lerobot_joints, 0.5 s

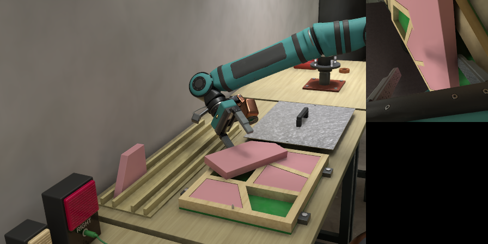R joints -7 11 102 36 109 131, 590 187 83, -67 48 -57, 47 -33 -82, 110. Base. Camera 220 1420 646, 38 -85 -36, -92 -39 -6
{"j1.pos": -6.8, "j2.pos": 11.0, "j3.pos": 102.2, "j4.pos": 35.7, "j5.pos": 109.2, "j6.pos": 131.0, "grip.pos": 100, "forward.pos": 0.0, "left.pos": 0.0, "turn_left.pos": 0.0}

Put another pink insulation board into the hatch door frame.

{"j1.pos": -9.7, "j2.pos": 6.8, "j3.pos": 103.0, "j4.pos": 26.0, "j5.pos": 98.0, "j6.pos": 131.8, "grip.pos": 100, "forward.pos": 0.0, "left.pos": 0.0, "turn_left.pos": 0.0}
